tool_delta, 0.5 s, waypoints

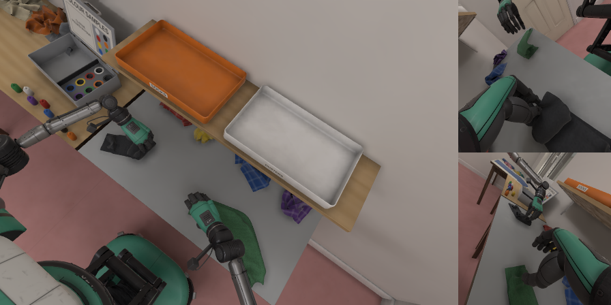R -21 855 148, -18 94 29, -53 -34 78, 60, tips 15 9 124, 21 84 125, 4 85 125, -13 85 122, -28 86 110. L -243 930 408, 9 99 -7, -79 11 61, 0, tips 15 -38 125, 21 -54 127, 1 -51 126, -13 -47 121, -28 -49 109. Base. Camera 978, 10 91 40, 99 -11 0

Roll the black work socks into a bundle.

R500500500501500501501t500500500i500500500m500500500r500500500l500500500 L503515491532497485500t507454472i496530484m504513493r500500500l500500500 B500500500
